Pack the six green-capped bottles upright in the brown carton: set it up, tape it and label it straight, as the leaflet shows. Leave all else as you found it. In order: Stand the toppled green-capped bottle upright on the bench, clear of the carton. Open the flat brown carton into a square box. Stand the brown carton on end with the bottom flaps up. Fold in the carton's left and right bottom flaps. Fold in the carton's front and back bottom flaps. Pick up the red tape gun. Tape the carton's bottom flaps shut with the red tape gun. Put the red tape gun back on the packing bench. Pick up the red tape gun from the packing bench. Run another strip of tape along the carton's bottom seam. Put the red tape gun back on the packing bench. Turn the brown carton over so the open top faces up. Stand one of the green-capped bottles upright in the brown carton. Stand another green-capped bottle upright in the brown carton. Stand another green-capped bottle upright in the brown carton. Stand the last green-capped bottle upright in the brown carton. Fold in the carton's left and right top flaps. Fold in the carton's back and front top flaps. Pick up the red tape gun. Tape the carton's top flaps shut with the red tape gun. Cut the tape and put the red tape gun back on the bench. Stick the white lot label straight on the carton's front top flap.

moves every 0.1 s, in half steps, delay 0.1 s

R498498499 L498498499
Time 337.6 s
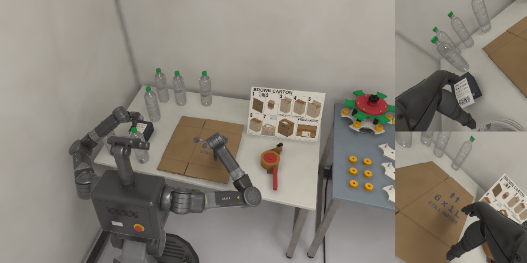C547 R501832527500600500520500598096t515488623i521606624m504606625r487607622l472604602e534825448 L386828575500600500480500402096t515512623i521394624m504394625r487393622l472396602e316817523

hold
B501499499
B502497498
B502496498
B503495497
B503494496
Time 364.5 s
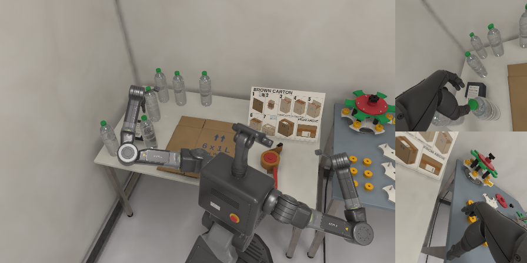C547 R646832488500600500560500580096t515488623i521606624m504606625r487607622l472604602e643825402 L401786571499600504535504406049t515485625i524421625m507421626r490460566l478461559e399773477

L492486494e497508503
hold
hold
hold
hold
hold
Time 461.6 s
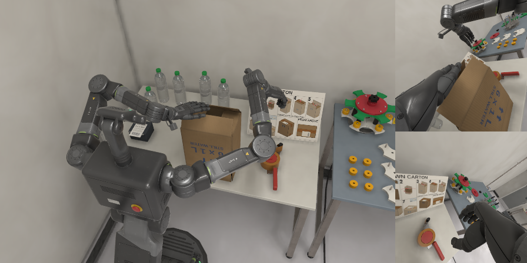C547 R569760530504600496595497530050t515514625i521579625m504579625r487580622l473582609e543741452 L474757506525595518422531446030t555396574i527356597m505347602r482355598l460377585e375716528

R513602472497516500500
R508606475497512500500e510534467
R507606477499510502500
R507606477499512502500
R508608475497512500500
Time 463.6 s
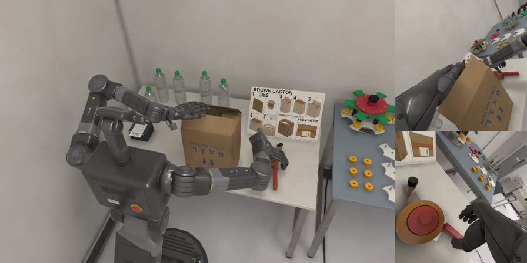C547 R578847511499599490600500496050t515514625i521579625m504579625r487580622l473582609e542773442 L473757506525595518422531446030t555396574i527356597m505347602r482355598l460377585e375716528

R498566499500500497500
R498556499
R498544499e486518517
R498536499e489512517
R498518499
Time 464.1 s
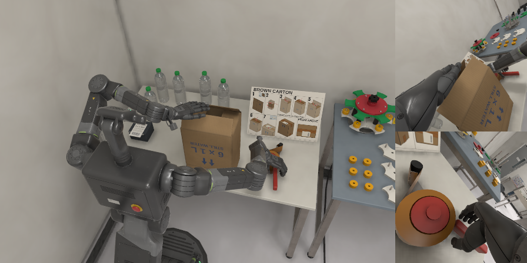C547 R578863510500599489600500496050t515514625i521579625m504579625r487580622l473582609e538780446 L473757506525595518422531446030t555396574i527356597m505347602r482355598l460377585e375716528

hold
R498496499
Rt500503500i500497500m500497500r500497500l500497500
Rt500505500i500495500m500495500r500495500l500494500
Rr500495500
Rt500505500i500495500m500495500r500495500l500495500
Rt500505500i500496500m500495500r500494500l500495500
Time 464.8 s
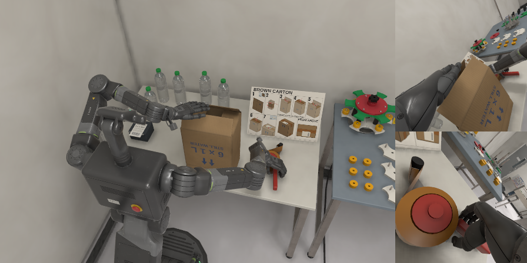C547 R578865510500599489600499496042t515518625i521575625m504575625r487576622l473577609e537781447 L473757506525595518422531446030t555396574i527356597m505347602r482355598l460377585e375716528

Ri500496500m500495500r500494500l500495500
Rt500505500i500496500m500495500r500494500l500495500
Rt500505500i500496500m500495500r500494500l500495500
Rt500505500i500496500m500495500r500494500l500495500
Rt500505500i500496500m500495500r500494500l500495500
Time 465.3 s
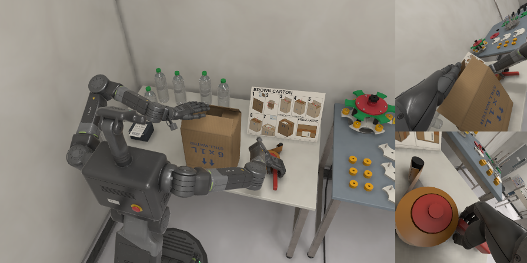C547 R578865511500599489600499496029t515525625i521569625m504568625r487568622l472570609e537781447 L473757506525595518422531446030t555396574i527356597m505347602r482355598l460377585e375716528

Rt499505500i500496500m500495500r500494500l500495500
Rt499505500i500495500m500495500r500494500l500495500
Rt500506500i500495500m501500500r500494500l500495500
Rt500508498i500498499m500499499r500498499
Rt502520493i500493497m500496498r500498499
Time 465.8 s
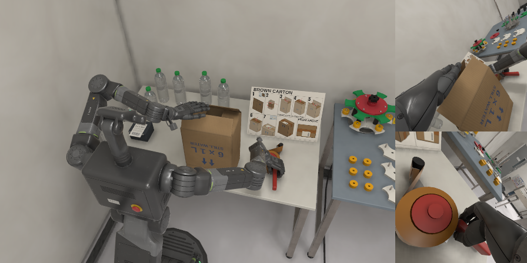C547 R578864511500599489600499496019t515529625i521564626m504562626r487560622l472562609e537781447 L473757506525595518422531446030t555396574i527356597m505347602r482355598l460377585e375716528

Rt503531487i500486495m500492497
Rt503532485i500484494m501491496r501494498
Rt503532486i499483494m501490496
Rt503531486l500499500
hold
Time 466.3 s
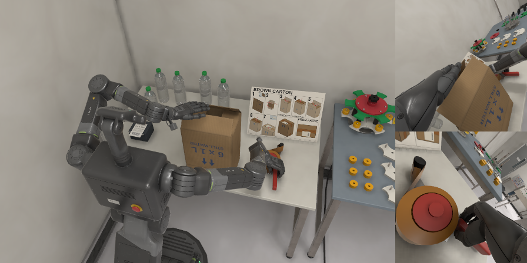C547 R578865510500599489600499496016t516532624i521564625m504562625r487560622l472560609e537781447 L473757506525595518422531446030t555396574i527356597m505347602r482355598l460377585e375716528

hold
hold
hold
R500496500
hold
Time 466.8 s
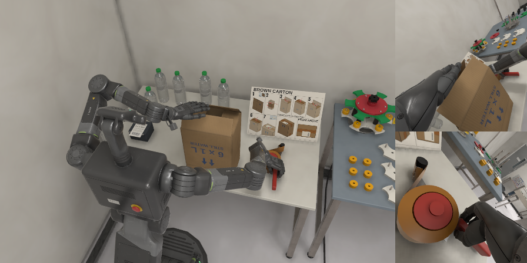C547 R578865510500599489600499496016t516532624i520564625m504562625r488560622l472559609e537781447 L473757506525595518422531446030t555396574i527356597m505347602r482355598l460377585e375716528

R500496500
hold
hold
R500480500492488501500t501531487i500482494
R506464500482476500500
R507454498477472499500
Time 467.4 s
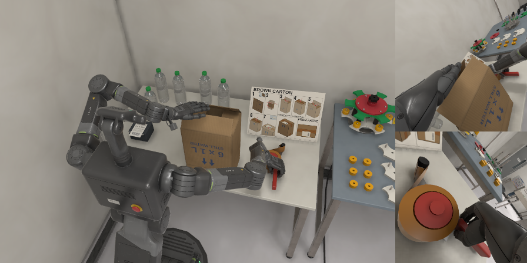C547 R579864511500599487600500499016t517532624i520564625m504562625r488559622l472559609e537780447 L474757506525595518422531446030t555396574i527356597m505347602r482355598l460377585e375716528

R505456497476470501500
R504454498476468501500
R505456497476470498500t498531486
R504458498477470496500
R504462498480470496500
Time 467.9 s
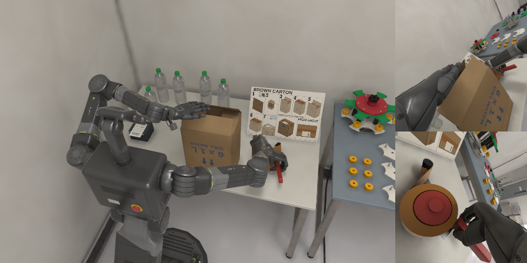C547 R582853509508594467597501526016t519532625i521564625m504561625r488556621l472559609e540775447 L474757506525595518422531446030t555396574i527356597m505347602r482355598l460377585e375716528

R505464497478468495500t497531486m500493498
R505464497480468493500
R504464498480468493500
R503466497480468493500t496531486
R504466495482468490500
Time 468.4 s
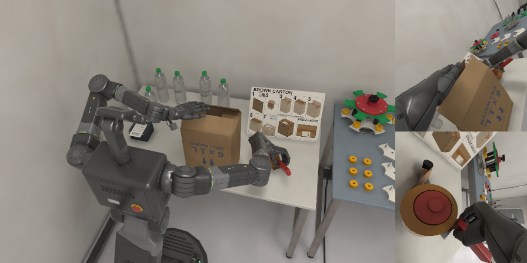C547 R584844509525585454585503552016t519532624i521565625m504561625r488556621l472559609e542770445 L474757506525595518422531446030t555396574i527356597m505347602r482355598l460377585e375716528

R502470494485468490500
R504472495485468490500e511480481
R503474497486468488500t495531486i500481493r500498500e510480482
R502474494488466487500
R502474494488466487500
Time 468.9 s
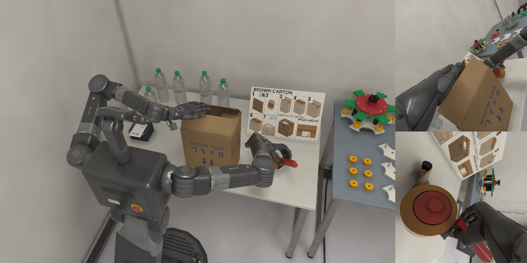C547 R587837508548574453567504574016t518532624i521565625m504561625r488557621l472559609e545766441 L474757506525595518422531446030t555396574i527356597m505347602r482355598l460377585e375716528

R502476494488468487500
R501476496488468487500t494531486r500498499
R500478494490466487500
R500478494492466485500
R497482495492466485500m501492497r501496499
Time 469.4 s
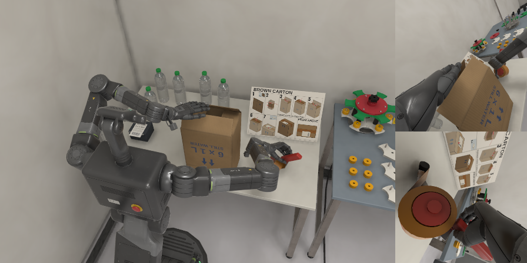C547 R589831507570561464542506591016t517532624i521564625m504561625r487558622l472559609e547762433 L474757506525595518422531446030t555396574i527356597m505347602r482355598l460377585e375716528

R497484495494466485500
R497482495496466483500
R497482495496468483500
R497478495496468483500
R498474496496468483500
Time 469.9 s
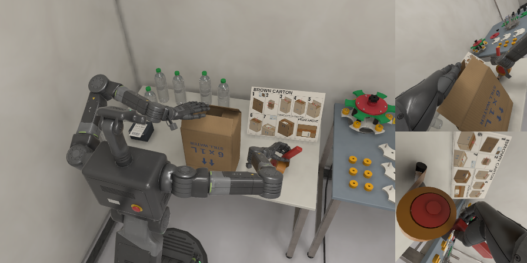C547 R589827507587547485513507599016t517532624i522564625m505561625r488558622l472559609e549760423 L474757506525595518422531446030t555396574i527356597m505347602r482355598l460377585e375716528

R498466496498468480500
R497458495501470477500
R497452495502472476500
R498446496502472476500
R497438497504472477500t494531486
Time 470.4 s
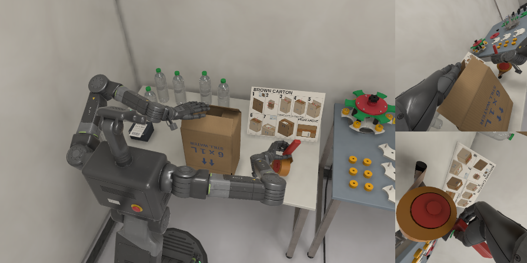C547 R589818507595529511486508599016t517532624i522564625m505561625r488558622l472559609e549756413 L474757506525595518422531446030t555396574i527356597m505347602r482355598l460377585e375716528

R492432501504472480500
R488424505504472483500
R485416508506472487500
R480406512505474491500
R474402515504472495500
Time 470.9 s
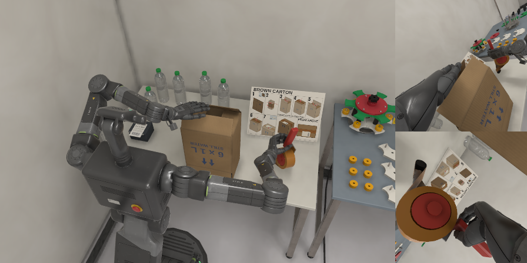C547 R588800509593512536463508593016t516532624i522564625m505562625r488559622l472559609e548750402 L474757506525595518422531446030t555396574i527356597m505347602r482355598l460377585e374716528

R472396518505472497500
R472392518507472498500
R469392521507472498500
R470402520506474500500
R477430515503480500500
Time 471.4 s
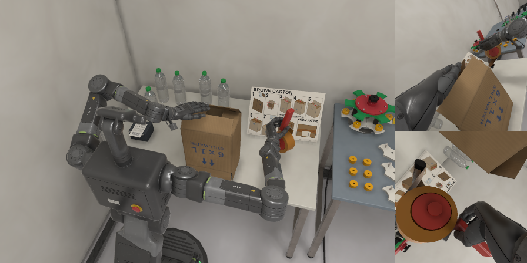C547 R580774514581506559441505581016t516532624i522564625m505562625r488559623l472559609e546745393 L473757506525595518422531446030t555396574i527356597m505347602r482355598l460377585e374716528

R486462507503488500500
R490478505503494500500
R490480505503494500500
R489480507501494498500e500514500 Le504498498
R490480505501494498500e500516500
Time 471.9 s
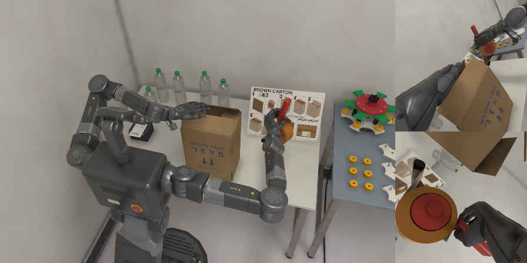C547 R577763517573505568432503573016t516532624i522564625m505562625r488559623l472559609e545745391 L474757506525595518422531446030t555396574i527356597m505347602r482355598l460377585e375716528

R488478505501492498500e500518500 Le504498498
R490482502e498518499
R493476502r501493497e498522499 Le506500500
R492482504500496500500e499530502 Le506500500
R487472510501492498500
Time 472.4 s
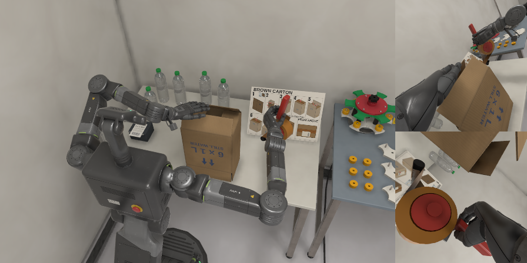C547 R576760518570504571429503570016t516532624i522564625m505562625r488559623l472559609e545749391 L473757506525595518422531446030t555396574i527356597m505347602r482355598l460377585e374716528

R477466515501484498500
R474460515504480498500
R474456515507478498500
R473454516507476498500
R469446521507470498500
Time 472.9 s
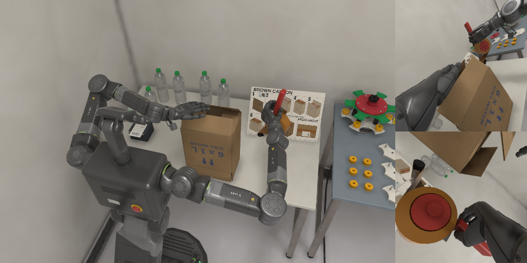C547 R571753522560502580420502560016t516532624i522564625m505562625r488559622l472559609e545756394 L473757506525595518422531446030t555396574i527356597m505347602r482355598l460377585e374716528

R473450519504474498500
R484468510504486498500
hold
hold
hold
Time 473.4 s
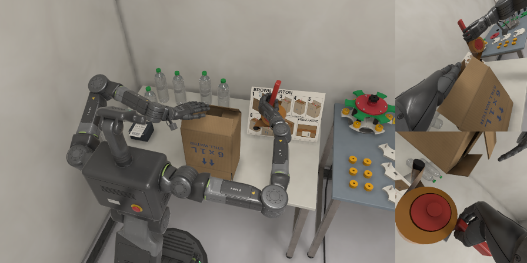C547 R566745526545498589411500545016t516532624i522564625m505562625r488559622l472559609e547749398 L473757506525595518422531446030t555396574i527356597m505347602r482355598l460377585e374716528

hold
hold
R494496500
hold
hold
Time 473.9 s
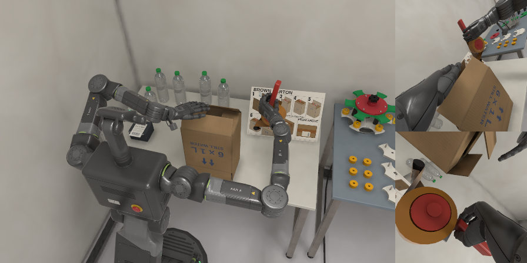C547 R566745526546498589411500546016t516532624i522564625m505562625r488559622l472559609e547749398 L473757506525595518422531446030t555396574i527356597m505347602r482355598l460377585e374716528

hold
B497503501
Rt496531487i498483494 B487511502
R493492496 B475520503
B468524504
B471522504
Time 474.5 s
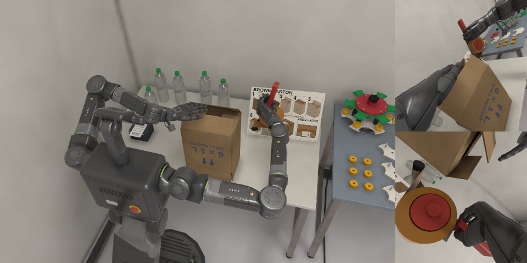C547 R562746525545498589411500545016t516531625i520564625m505561625r488559622l472559609e541750395 L469758504524595517422530446030t555396574i527356597m505347602r482355598l460377585e368716524

B482514502
hold
hold
hold
hold
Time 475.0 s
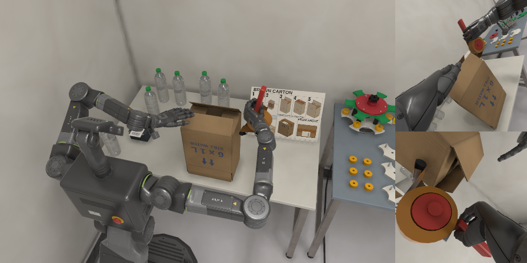C547 R550744517545498589411500545016t516532625i520564625m505561625r488559622l472559609e533749390 L458757497525595518422531445030t556396574i527356597m505347602r482355598l460377585e359716518

hold
hold
hold
hold
hold
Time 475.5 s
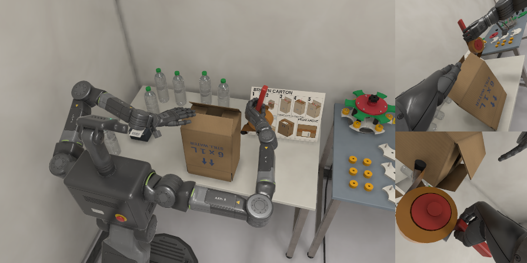C547 R550744518544497590410500544016t515531625i520563625m505561625r488559622l472559609e533750390 L458756497525595518422531445030t556396574i527356597m505347602r482355598l460377585e359716518

hold
hold
Lt510507504i499505505m500502502
Lt523532521i498514514m499513511r501506506l501501502
R494494498 Lt515563539i496529523m499527519r503516514l503504505
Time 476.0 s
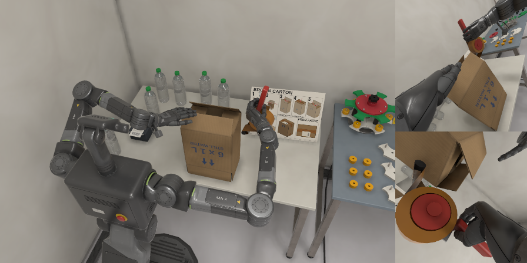C547 R551745518544498590410500544016t515531625i520563625m505561625r488559622l472559609e533749390 L459757497525595518422531445030t557397575i526357598m505347602r482355598l460377585e359716518

Lt481587546i496530521m499534517r504527520l507509510
Lt442588532i497521513m500532512r504530517l510516514
Lt448555515i498513506m500522506l508512510
Lt464531500r501512504
Lt487512497l501503502
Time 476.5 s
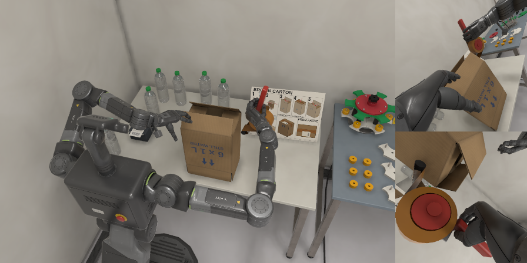C547 R551745518544498590410500544016t515531625i520563625m505561625r488559622l472559609e533750390 L459757497525595518422531445095t530500626i522391623m504389624r487388620l470391599e359716518

R498496499 L497492503498500499500t493505499i500502501m500503500r500504501l501505503
R512500495500496503500 L511466527488500495500l502505504
R527504489502492507500 L524440552477500493500l501503502
R534504487502492510500 L530442570471498491500m500501500l501502502
R537504484504492511500 L532458577468498489500l500499500
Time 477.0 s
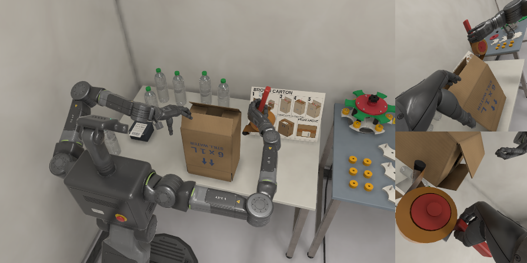C547 R554745517542498591409498542016t515531625i520563625m505561625r488559622l472559609e533749390 L461751502527596510423528443096t515511624i521396625m504395625r487395622l472398603e357717519

R535502483504490511500 L529480577466500487500
R535502483504490511500 L526490577466500487500e504538511
R535500483504490511500 L525500576465498489500
R534500481505490510500 L525504573465498489500
R534500481505490510500e505488522 L524512570465498489500e516530506
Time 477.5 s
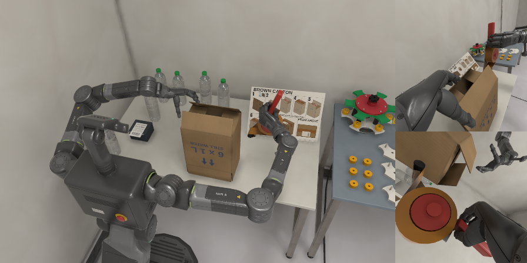C547 R564748513534499594407487533016t515531625i520563625m505561625r488559622l472559609e534745392 L470745522537591481426516435096t515511624i521396625m504396625r487395622l472397603e357727522

R531500482505492510500 L521514565468498489500e529548503
R519500487504494508500 L511506540481498492500e524540502
hold
hold
hold
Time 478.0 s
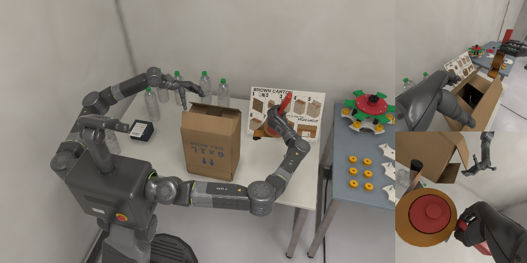C547 R571749510528498596406479527016t515531625i520563625m505561625r488559622l472559609e535743397 L475748535543582462427506432096t515511624i521396625m504396625r487395622l472397603e362736523

hold
hold
R498498499 L500498500
hold
hold
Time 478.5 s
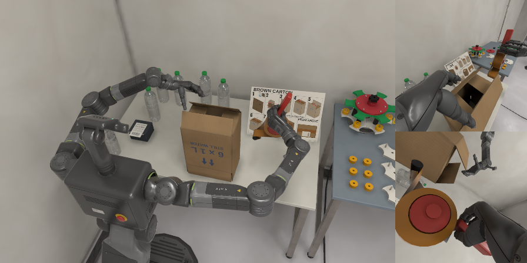C547 R571748510528498596406479527016t515531625i520563625m505561625r488559622l472559609e535743397 L475748534543582462427507432096t515511624i521396625m504396625r487395622l472397603e362736523

L497496497
hold
Rt498531486i500484494r500493497
L495512496t500502499i500498499m500498500r500498500l500499499
L494536495500500497500
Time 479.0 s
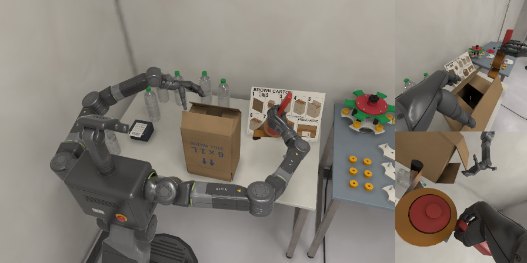C547 R571748510528498596406479527016t515531625i520563625m505561625r488559622l472559609e535743397 L476747534543582462427507432096t515511624i521396625m504396625r487395622l472397603e362736523

L494550495
L494546498t500501500l500500501
L497534497t500490502i500509502m500505500r500506500l500503502
L497526497m500510500r500511500l501508504
R497496497 L497520497501498498500t500491501i500508501m500499500l500504502
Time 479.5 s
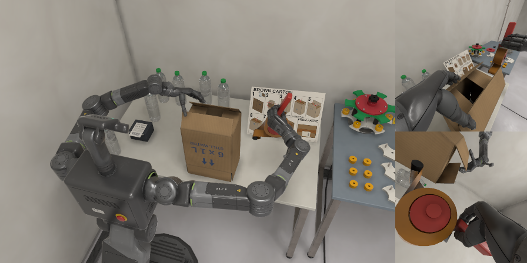C547 R571748510528498596406479527016t515531624i520563625m505561625r487559622l472559609e535743397 L475758534544581462427508432096t515511623i521396624m504394625r487394622l472397603e360742524

L496516499t499495501i500501500m500499500r500504500l500502501
L494514500501498498500t499494501i500501500m500499500
L496514502501498498500t499492501i500503500m500504500r500501500
L497516500501498498500l500501500
L497520500501498498500r500502500
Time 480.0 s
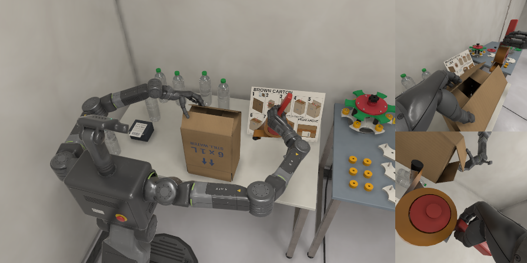C547 R571749510528498596406479527016t515531624i520563625m505561625r487559622l472559609e535743397 L475762534546581464428510431086t517502625i521404626m504398625r488402621l473404607e358745524

L497522500t498495500i499503500m500502500r500503501l500501501
L498522499501498498500m500502500l499499500e500506500
L498522499t498495500i500503500m500503500r499502500l499499500e500504500
L497524497t498495500i500503500m500503500r499501500l500501501
L497526500502498501500t497494500m500503500l500502501
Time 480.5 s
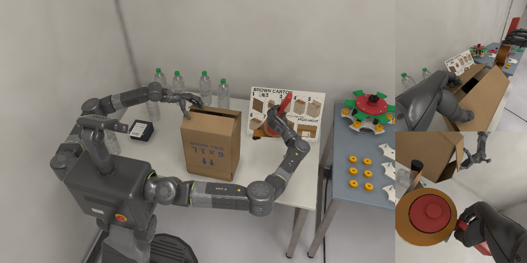C547 R571748510528498596406479527016t515531624i520563625m505561625r487559622l472559609e535742397 L475765534548581465430512430077t518497625i521408626m504402625r489404622l472406607e357746524

L497526500503498500500t496494500i500503500m500503500r499502501l500503501
L497530500t496493500i500503500m500503500
L497532500t496491500i500504500m500504500l500502501
Rt499531487m499492497 L499536502t495490500i500505500m500504500r498502500l500502500
L499538502t494489500i500505500m500504500l500503500
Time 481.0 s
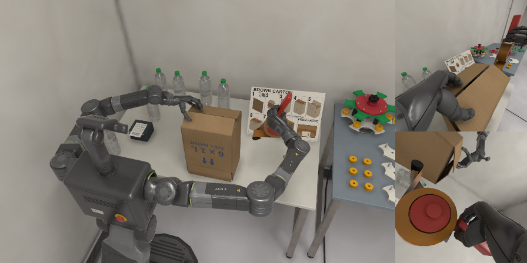C547 R571748510528498596406479527016t515531624i520563625m505561625r487559622l472559609e535742397 L475769534549580467430513430068t522493625i521413626m504406625r489402621l472410609e356748524

L500536500t494488499i500506500m500505500l500504500
Lt494487499i500506500m500506500r498503501l499501499
Lt494486498i500507499m500506499r498504501l499500499
Lt494485498i500506499m500507499l499498499
Lt494493499i500502500r499503501l499498499
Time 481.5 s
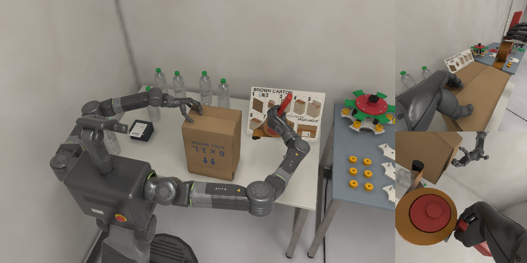C547 R571748510528498596406479527016t515531624i520563625m503561625r487559622l472559609e535742397 L475772534549581467430514430050t522483624i521422625m504414625r489402621l474416611e356750524

L499516502t494500500i500498500l499498499
Lt493505501i500496501m500501501r499502501l499498498
R497502503502502507500 Lt493507501i500495500m500499501
R499518504507502519500 Lt493508501
R500532506511504530500 Lt493508501i500497500
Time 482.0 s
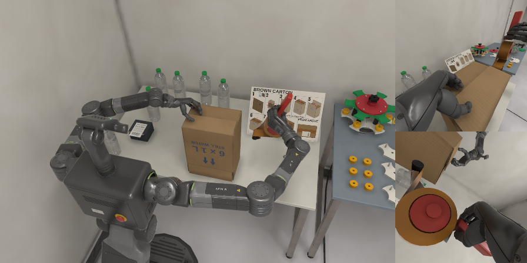C547 R571749510528498596407477527016t515531624i520563625m503561625r487559622l472559609e535742397 L475772534550581467431514429044t522479624i521421625m504418625r489403621l473416610e356750524

R502538507513504534500e504510517 Lt493508500
R501540508513504534500e503514518 Lt493508500e507508498
R499544507511504533500e502514523 Lt493508500i500499500
R497550503510504535500e502514525 Lr498500500
R495554503511502533500e502522525 Lt494507501m500499500e504508498
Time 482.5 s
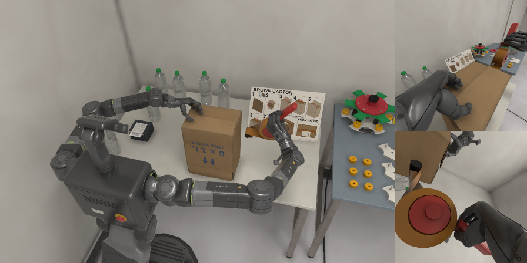C547 R572760512532497595418448526016t515531624i520562625m503561625r487559622l472559609e536745401 L475772534550581468431514429048t521481624i521418625m504418625r489405622l473415609e356751524

R493546502511500533500
R492528501510500535500i500486495 Lr498500500
R492510501512500536500 Lt494507500r498501500
R492498501512500536500
R490494502510500537500t502533487i500488496r501493497l500498500
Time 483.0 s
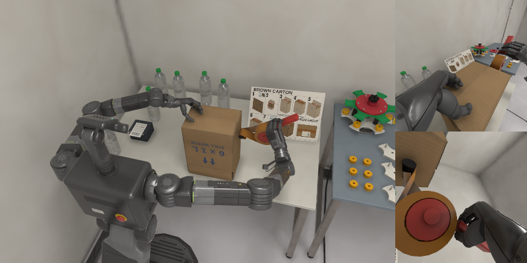C547 R571770512534498594439423520016t513530625i521561625m503561625r487560622l472560609e536749406 L476772534550580467431514429049t521482624i521418625m504417625r490405621l473415609e356751524

R490494502510500537500
R490490502508500531500t505535486i499491497m501494498 Lr498501501
R493474502506500515500i499494498m501496499r501493497l501498499 Lr498502501
R494462500t509537485i499496498l500497499
R494458500l500496499
